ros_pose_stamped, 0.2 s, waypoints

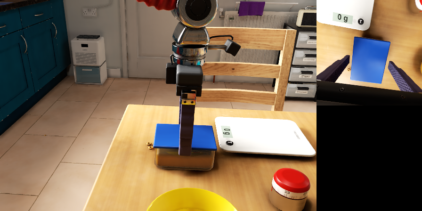R 734 170 66, -1 -1 -100, 3 -100 1, 116. Camera 722 -381 399, -8 90 -43, 100 9 1
pose: {position: {x: 0.7336, y: 0.1700, z: 0.0658}, orientation: {x: 1.000, y: 0.013, z: -0.003, w: 0.004}}
gripper: {position: 0.1157}

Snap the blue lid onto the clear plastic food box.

pose: {position: {x: 0.7333, y: 0.1705, z: 0.0664}, orientation: {x: 1.000, y: 0.013, z: -0.004, w: 0.003}}
